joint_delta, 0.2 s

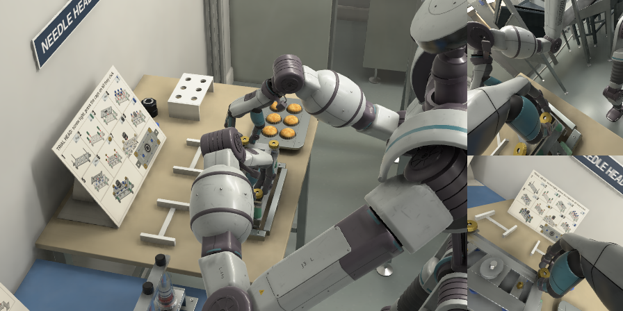R joints 21 30 -8 127 27 -92 18, 575 -244 138, 1 1 -100, 99 13 1, 19, tips 22 38 153, 35 79 155, 9 78 154. L joints 60 35 -62 116 83 -75 -38, 468 -35 136, 1 0 -100, 29 96 0, 20, tips 22 -38 152, 33 -79 154, 9 -78 153. Torso joints 554. Base. Camera 42 1201 1349, 28 -72 -64, -94 -35 -3

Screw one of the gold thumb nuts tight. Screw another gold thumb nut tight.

R504468481513384445601485t500511496i498491498m500493498 L524473487455572443364486t501491498i499506498m500504499 B500500500
